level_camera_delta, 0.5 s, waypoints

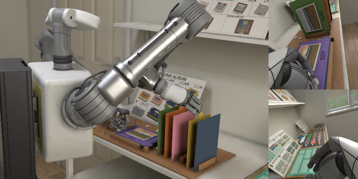R 248 413 1315, 65 65 39, 55 -5 -83, 12, tips 16 36 134, 25 65 135, 6 65 135, -12 66 131. L -56 646 1661, -6 98 -21, -97 -1 22, 4, tips 17 -36 123, 18 -65 124, 7 -49 68, -11 -47 60. Base. Camera 697, 1 26 97, 100 -3 0

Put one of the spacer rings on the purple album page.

R500500500500500500501t500500500r500500500 L500506500500500500496t499494498i501507497m500500500r500500500 B500500500
